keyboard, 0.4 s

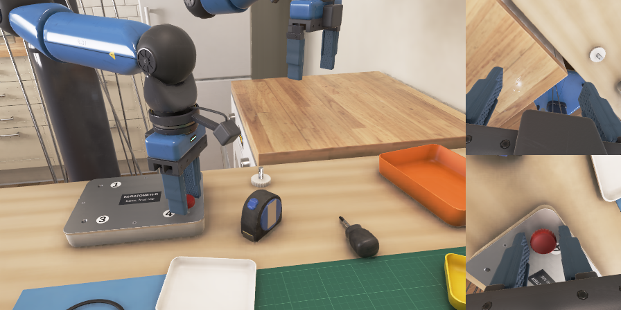R -88 311 447, 0 100 0, -35 0 -94, 37. L 149 166 668, 0 100 0, -74 0 -67, 94. Base. Camera 371, -2 47 88, 100 4 0

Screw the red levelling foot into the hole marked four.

R> w1 q29
